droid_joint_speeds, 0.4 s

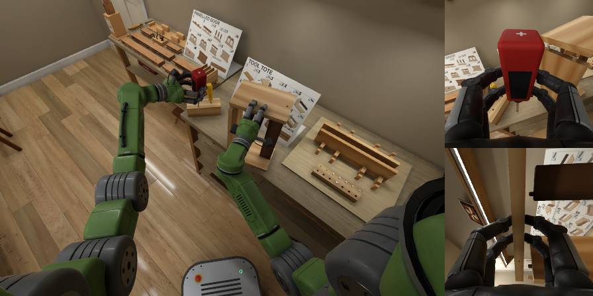R joints -23 -17 30 90 -68 -65 -85, 598 -207 1144, 84 -54 6, 5 -3 -100, 9, tips 19 -11 146, 18 13 146, -18 13 145, -18 -12 145. L joints 0 23 35 43 85 -78 30, 739 -5 1145, 48 -81 -33, -88 -42 -23, 35, tips 19 25 146, 18 -25 145, -18 -25 145, -18 25 146. Torso joints 828. Base. Camera 106 -9 1662, 55 -7 -83, -13 -99 0

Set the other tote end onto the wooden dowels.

[-0.02, 0.00, 0.00, -0.02, 0.05, -0.03, -0.02, 1.00, 0.000, 0.000, 0.000, 0.000, 0.000, 0.000, 0.000, 0.000, 0.000, 0.000, 0.000, 0.000, 0.00, 0.00, 0.00, 0.00, 0.00, 0.00, 0.00, 0.84, 0.003, 0.000, -0.002, 0.000, 0.000, 0.000, 0.000, 0.000, 0.000, 0.000, 0.000, 0.000, 0.000, 0.000, 0.000, 0.000]
